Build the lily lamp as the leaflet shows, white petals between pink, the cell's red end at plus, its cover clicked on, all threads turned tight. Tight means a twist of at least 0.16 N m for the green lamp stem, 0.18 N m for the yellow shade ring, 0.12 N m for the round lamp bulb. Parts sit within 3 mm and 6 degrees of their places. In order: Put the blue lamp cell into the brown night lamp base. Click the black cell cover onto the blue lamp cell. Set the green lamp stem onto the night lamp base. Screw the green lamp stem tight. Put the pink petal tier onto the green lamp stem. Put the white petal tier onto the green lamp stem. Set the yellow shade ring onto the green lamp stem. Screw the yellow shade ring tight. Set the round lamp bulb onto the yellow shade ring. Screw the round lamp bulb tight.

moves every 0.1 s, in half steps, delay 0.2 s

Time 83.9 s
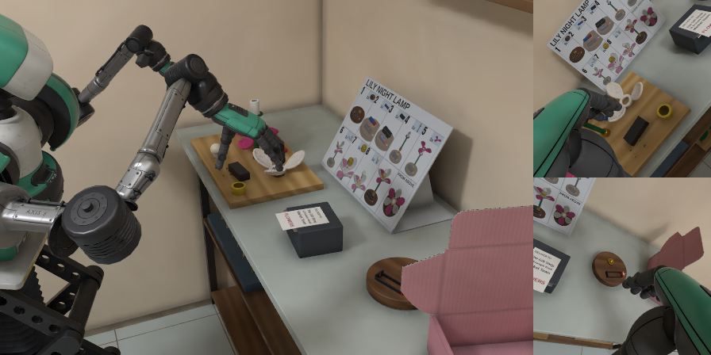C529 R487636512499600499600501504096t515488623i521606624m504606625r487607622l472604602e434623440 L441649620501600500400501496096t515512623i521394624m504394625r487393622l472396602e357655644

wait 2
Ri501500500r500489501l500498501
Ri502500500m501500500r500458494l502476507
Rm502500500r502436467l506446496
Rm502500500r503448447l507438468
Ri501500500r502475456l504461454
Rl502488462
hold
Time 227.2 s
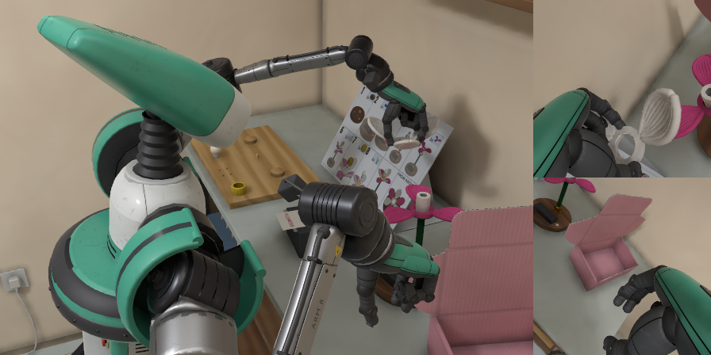C529 R535630397500600500581500559037t515521624i524573626m506573626r490540566l479539560e483639330 L571641542500600500400500508027t515482624i515426625m507456563r490458556l478458551e468614572

L511502383499498498500
L510516399499496498500e540488471
L508536427
L505548460
L501544485
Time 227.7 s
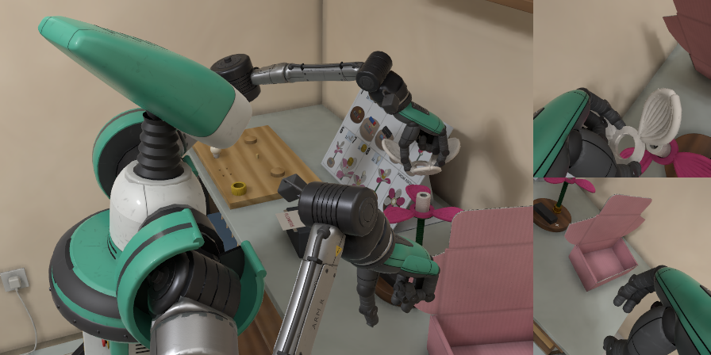C529 R535630397500600500581500559037t515521624i524573625m506573626r490540566l479539560e483639330 L574643515500600500400500505027t515482624i515426625m507456563r490458556l478458551e479610564

L499530498
hold
hold
hold
L500508500500496500500t503488498m500499500r499499500
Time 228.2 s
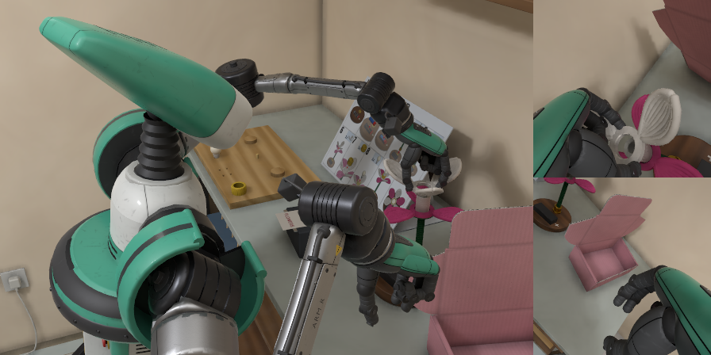C529 R535630397500600500581500559037t515521624i524573626m506573626r490540566l479539560e484640330 L574651511501600500400501505027t515482624i515426625m507456563r490458556l478458551e481613563

L503518501500494500500
L503526501501494502500
L503526501
L500530500t500488498
L498530501
L498528501
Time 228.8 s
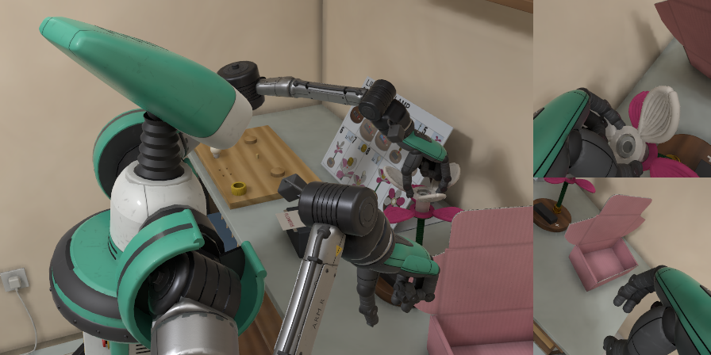C529 R535630397500600500581500559037t515521624i524573626m506573626r490540566l479539560e484640330 L575655511500600500400500501027t516482624i515426625m506455563r490457556l478458551e482614563

L500524500
L500514500
hold
hold
hold
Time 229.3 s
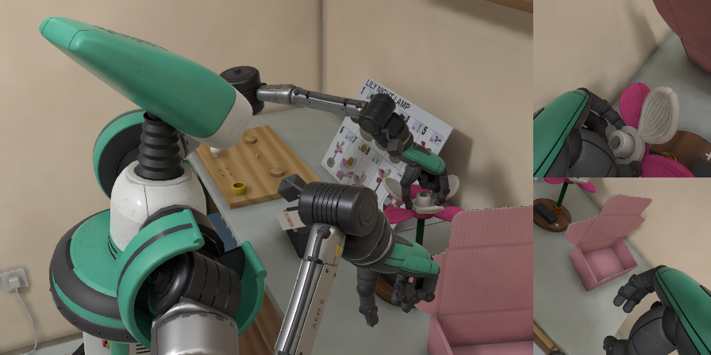C529 R535630397500600500581500559037t515521624i524573626m506573626r490540566l479539560e484640330 L575661511500600500400500501027t516482624i515426625m506455563r490457556l478458551e482617564

hold
Lt500491499i501510499
Lt500496500i500504500
Lt500501500i500499500
Lt500501500
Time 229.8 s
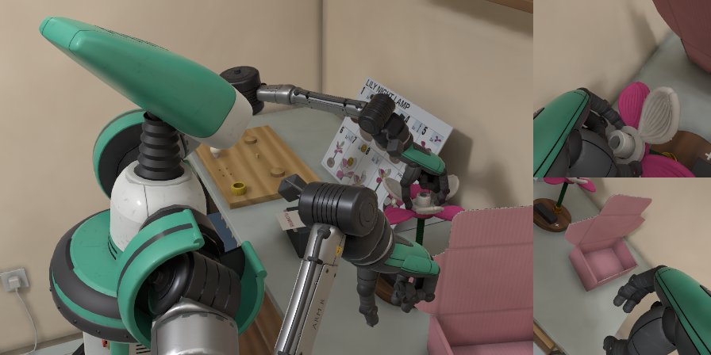C529 R535630397500600500581500559037t515521624i524573626m506573626r490540566l479539560e484640330 L575661512500600500400500501027t515482624i515425626m506455563r490457556l478458551e482617564

Lt500502500i500498500
Lt500502500i500498500
Lt500505500i500495500m500500501r500500501l500500501
Lt500507500i500495500m500501505r500500503l501502503
Lm500500506r500501503l501503504
